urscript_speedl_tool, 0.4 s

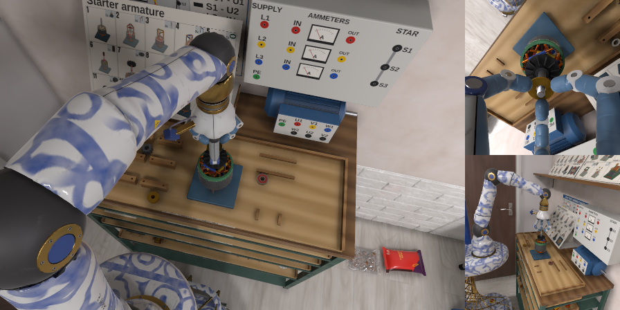R -17 585 346, 1 100 -2, -6 2 100, 27, tips 0 -23 133, 18 9 132, -19 10 132. Base. Camera 797, 4 87 48, 100 -4 0

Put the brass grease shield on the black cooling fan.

speedl(in_tool([0.000, 0.002, 0.080, 0.00, 0.00, 0.01]), a=5)
rq_move(234)
set_thumb([0.000, 0.000, 0.000])
set_index([0.000, 0.000, 0.000])
set_middle([0.000, 0.000, 0.000])
set_base([0.000, 0.000, 0.000])
